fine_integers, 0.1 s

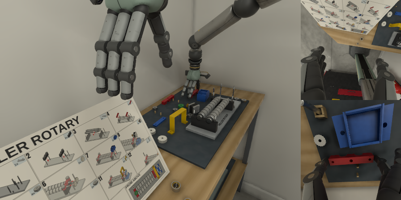R 595 -497 30, 0 0 -100, 6 100 0, 112, tips 0 -65 145, 23 102 129, 0 65 147, -23 103 129. L 398 258 393, 0 0 -100, 0 -100 0, 126, tips 0 76 145, 23 -74 147, 0 -74 147, -23 -74 147. Base. Camera 227 489 473, 52 -74 -43, -83 -55 -6
59478,-49654,2965,973,31370,40,11226,0,-6522,14517,2303,10223,12893,0,6475,14694,-2303,10267,12904,39790,25765,39265,31376,4,61,12610,0,7573,14487,2303,-7402,14656,0,-7403,14656,-2303,-7403,14656,0,0,0

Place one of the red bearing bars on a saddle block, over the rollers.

59470,-49610,2966,961,31361,47,10466,0,-6293,14505,2303,10231,12883,0,6089,14693,-2303,10292,12948,39744,25740,39281,31378,3,51,12610,0,7573,14487,2303,-7402,14656,0,-7403,14656,-2303,-7403,14656,-7,-10,1
